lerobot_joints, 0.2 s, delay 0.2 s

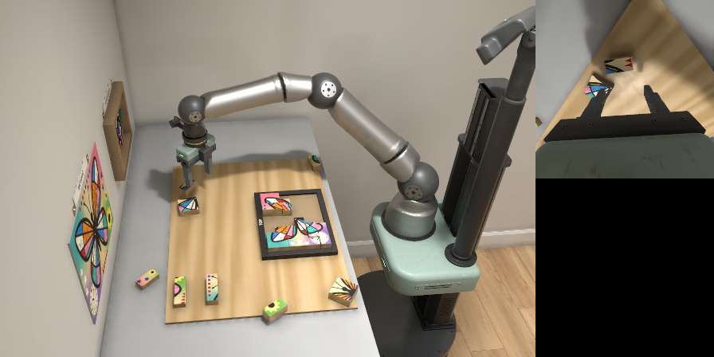R joints 31 48 49 62 -34 83 55, 669 -77 84, 0 0 -100, -70 -72 0, 68. Torso joints 309. Base. Camera 597 1153 1066, -8 -77 -63, -100 10 1
{"j1.pos": 30.8, "j2.pos": 47.5, "j3.pos": 48.9, "j4.pos": 62.2, "j5.pos": -34.0, "j6.pos": 83.3, "j7.pos": 55.4, "grip.pos": 62, "t1.pos": 308.5, "forward.pos": 0.0, "left.pos": 0.0, "turn_left.pos": 0.0}

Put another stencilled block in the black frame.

{"j1.pos": 27.1, "j2.pos": 53.8, "j3.pos": 46.7, "j4.pos": 51.3, "j5.pos": -36.4, "j6.pos": 86.2, "j7.pos": 48.6, "grip.pos": 62, "t1.pos": 308.5, "forward.pos": 0.0, "left.pos": 0.1, "turn_left.pos": 0.0}
